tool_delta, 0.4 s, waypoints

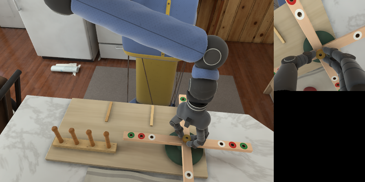R 182 661 399, 0 100 -1, 81 -1 -59, 17, tips 0 -20 175, 15 19 177, -15 21 177. Base. Camera 764, 0 72 69, 100 0 0

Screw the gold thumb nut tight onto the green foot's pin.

R499501498500500547485t500519491i500485494m500483494 B500500500
